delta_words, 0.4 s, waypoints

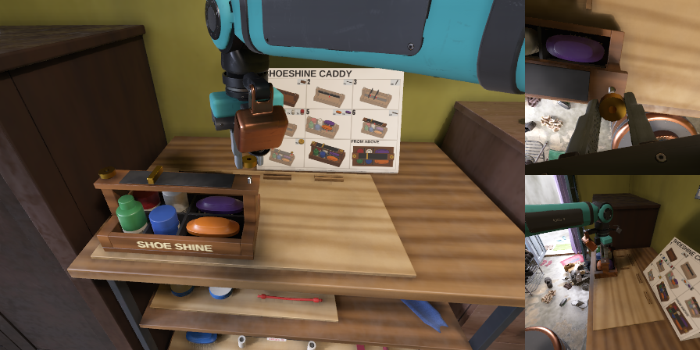R -27 248 424, 0 100 0, 96 0 28, 28. Camera 1245, -1 55 83, 100 1 0

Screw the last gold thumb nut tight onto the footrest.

R down 18 near 1 tipaway 0 close 27
